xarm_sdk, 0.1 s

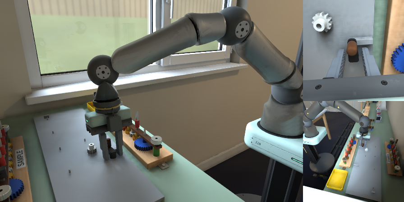R 683 -133 823, 0 11 -99, -100 -1 0, 30. Camera 863 333 1143, -52 -79 -33, -84 55 0
arm.set_servo_cartesian([682.9, -133.2, 822.6, -179.9, 6.0, -89.7])
arm.set_gripper_position(230)

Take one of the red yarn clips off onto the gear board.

arm.set_servo_cartesian([682.9, -133.1, 852.6, -180.2, 5.6, -89.7])
